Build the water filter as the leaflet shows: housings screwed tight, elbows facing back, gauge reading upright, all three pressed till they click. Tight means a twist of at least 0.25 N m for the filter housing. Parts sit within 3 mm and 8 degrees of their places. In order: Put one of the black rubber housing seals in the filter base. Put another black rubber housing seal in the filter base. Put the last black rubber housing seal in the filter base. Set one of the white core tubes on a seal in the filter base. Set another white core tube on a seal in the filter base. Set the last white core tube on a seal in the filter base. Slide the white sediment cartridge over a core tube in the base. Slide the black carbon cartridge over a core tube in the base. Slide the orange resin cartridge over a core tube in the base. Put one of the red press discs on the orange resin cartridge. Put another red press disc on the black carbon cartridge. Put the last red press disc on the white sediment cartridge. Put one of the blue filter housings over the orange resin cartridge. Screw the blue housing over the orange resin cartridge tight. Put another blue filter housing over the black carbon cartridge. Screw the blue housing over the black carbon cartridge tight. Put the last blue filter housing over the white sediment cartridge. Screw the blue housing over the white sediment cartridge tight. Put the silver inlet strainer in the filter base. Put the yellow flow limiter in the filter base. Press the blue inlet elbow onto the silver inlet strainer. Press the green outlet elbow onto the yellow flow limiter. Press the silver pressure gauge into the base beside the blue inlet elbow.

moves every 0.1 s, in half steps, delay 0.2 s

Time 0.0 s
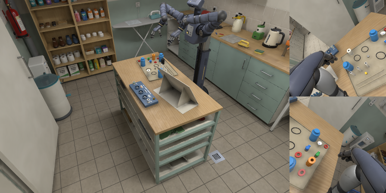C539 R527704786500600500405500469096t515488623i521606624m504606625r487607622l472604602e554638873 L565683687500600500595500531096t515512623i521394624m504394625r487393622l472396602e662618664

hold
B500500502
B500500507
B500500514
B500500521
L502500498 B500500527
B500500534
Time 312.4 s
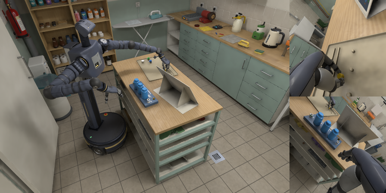C539 R431708506500600500578500562096t515488623i521606624m504606625r487607622l472604602e336672485 L547763692500600501420499560004t515468625i516442626m507456571r490460563l479461557e453696719

L500472498m500500497r500499497l500499498
L496448496e495470520
L477434483500506500500e484464535
L452434464500512500500m500500498r499499499l500499499e474466545
L431456445500516500500e464474548
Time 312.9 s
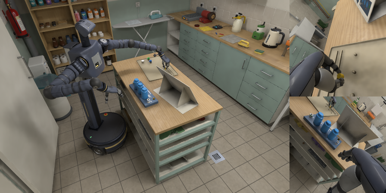C539 R431708506500600500578500562096t515488623i521606624m504606625r487607622l472604602e336672485 L545753690500600501421500562004t515468624i516442626m507456568r491459560l479460554e451691723

L417478434498518500500e464482544
L411492430498520502500
L413492430500520502500
L413492430500522502500
L413492430500522502500
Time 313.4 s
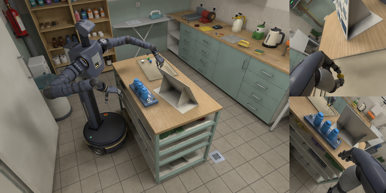C539 R431708506500600500578500562096t515488623i521606624m504606625r487607622l472604602e336672485 L523746673501600501433500574004t515468624i516442626m507456566r490458559l479459554e442686734

L413492430500520500500
L413492430498520500500
L413492430498520502500
L413492430500520502500e504496498
L413492430500520502500e510494494
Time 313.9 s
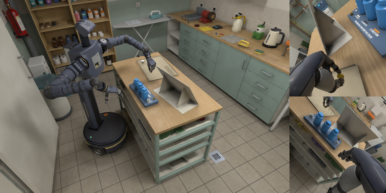C539 R430708506500600500578500562096t515488623i521606624m504606625r487607622l472604602e336672485 L499744654501600501448500586004t515468624i516442626m507456566r490458559l479459554e439685737

L413490430500522500500e513502487
L413490430500522500500t502494498i501505498
L413490430500520502500
L415492432500520502500
L419492436500518500500
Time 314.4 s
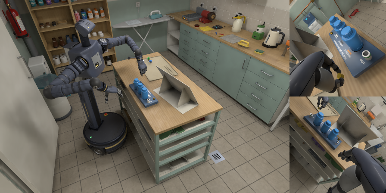C539 R430707506500600500578500562096t515488623i521606624m504606625r487607622l472604602e336672485 L476742635501600501466499594004t516468624i516442625m507456566r490458559l479459554e443687733

L434494447500514500500
L454494462498512502500
L477496481
L492498494
L498500500500500500500
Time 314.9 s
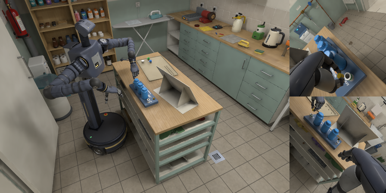C539 R430708506500600500578500562096t515488623i521606624m504606625r487607622l472604602e336672485 L460740623500600501477499597004t516468624i516442625m507456566r490458559l479459554e449690726

hold
L500502500
L502516498502500502500
L502532496
L500532498502500502500e506504490
L500526500t500494499e504500496
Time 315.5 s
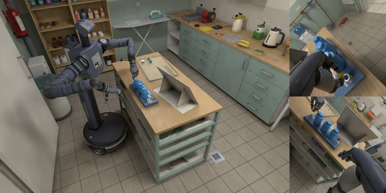C539 R430708506501600500578500562096t515488623i521606624m504606625r487607622l472604602e336672485 L460742623499600502478498597004t516468624i516442625m507456566r490458559l479459554e450691725

L500518500e500506498
L498516500
L500510500
hold
hold
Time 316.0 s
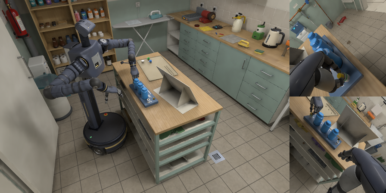C539 R430707506500600500578500562096t515488623i521606624m504606625r487607622l472604602e336672485 L460748622499600502477497597004t516468624i516442625m507456566r490458559l479459554e450693724

hold
Lt500497499i500503499
Lt500500499i500501500
Lt500502500i500499500
L500502500t500503500i500497500
Lt500504500i500496499
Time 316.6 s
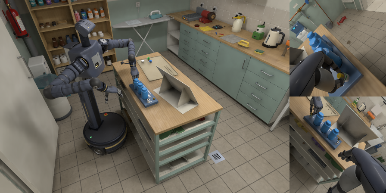C539 R431708506500600500578500562096t515488623i521606624m504606625r487607622l472604602e336672485 L460749622499600502477497597006t516469624i516441626m507456566r490458559l479459554e450693724

Lt500507500i499491500m500500502r500500502l500500501
Lt500504500m500499503r500501504l500500502
Lm500499504r500501505l500500503
Lm499499504r500502503
Lm499500502r500500502l500500502
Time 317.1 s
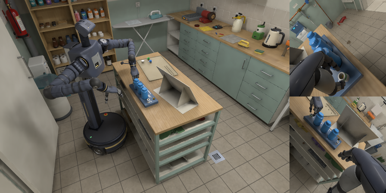C539 R431708506500600500578500562096t515488623i521606624m504606625r487607622l472604602e336672485 L460749622499600502477497597017t515475624i515431626m507456569r490459563l478459556e450693724

Lm500500502r500500502
Lm500500502
Ll500501501
Lm500500502
hold
Lm500500501l501500501
L500486502m500501501
L500462502
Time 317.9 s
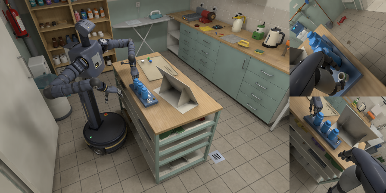C539 R430708506500600500578500562096t515488623i521606624m504606625r487607622l472604602e336672485 L460749622499600502477498597017t515475624i515431626m506456573r490460566l478460559e450693724

L507450520500498500500m500500501l500501501
L518454549500494500500
L530470579500490500500
L534492595500488500500
L536506598500488500500
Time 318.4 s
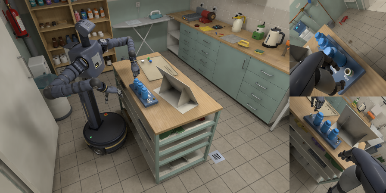C539 R431708506500600500578500562096t515488623i521606624m504606625r487607622l472604602e336672485 L464739632499600502473498596017t515475624i515431626m506457574r490460566l478461560e444686733

L536510598500488500500
L536510598500488500500
L536510598500488500500
L539510600500488500500
L539508600500488500500
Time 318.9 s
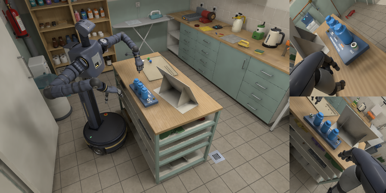C539 R430708506500600500578500562096t515488623i521606624m504606625r487607622l472604602e336672485 L474741659499600502463498593017t515475624i515431626m506456575r490460566l478461560e425679747

L539508600500488500500
L537510600500488500500
L536510598500488500500
L536510598500488498500
L538510598500488498500
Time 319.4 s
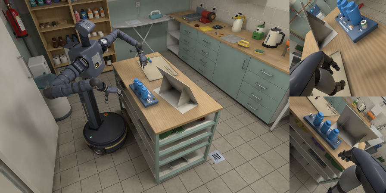C539 R430708506501600500578500562096t515488623i521606624m504606625r487607622l472604602e336672485 L484743686499600501452499588017t515475624i515431626m506456575r490460566l478461560e414673752

L537510600502488500500
L537508600502488500500
L538508598500488500500
L536510598500488500500
L536510598500488500500
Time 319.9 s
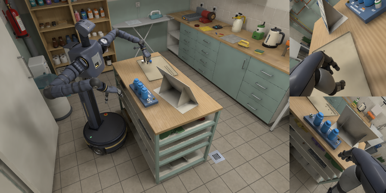C539 R430708506501600500578500562096t515488623i521606624m504606625r487607622l472604602e336672485 L495746713499600501443499582017t515475624i515431626m506456575r490460566l478461560e411672752

L536510598500488498500
L536510594500488498500
L530508581502490500500
L523504561502492500500
L514502537
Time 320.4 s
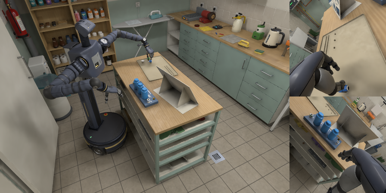C539 R431707506501600500578500562096t515488623i521606624m504606625r487607622l472604602e336672485 L504748738500600500434500575017t515475624i515431626m506456575r490460566l478461560e417675751

L507500516
L502500502500498500500
hold
hold
hold
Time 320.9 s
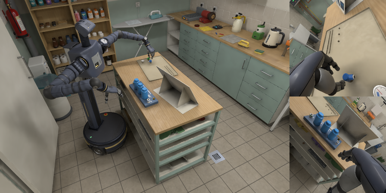C539 R431708506500600500578500562096t515488623i521606624m504606625r487607622l472604602e336672485 L506749743500600500432500573017t515475624i515431626m506456575r490460566l478461560e419677750

hold
Lt499504501i500494501m500500504
Lt499515503i502484502m499496521
Lt500527501i504474501m498475542
Lt500530498i505475498m499446543
Lt501522496i506480496m500448526
Lt500511497i505490497m502464507
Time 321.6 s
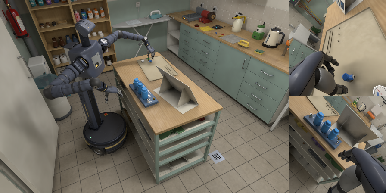C539 R431708506500600500578500562096t515488623i521606624m504606625r487607622l472604602e336672485 L506749743500600500432500573068t515501626i519404627m504432618r490460566l478461560e419677750

Lm502484500
hold
hold
Lm500499500
hold
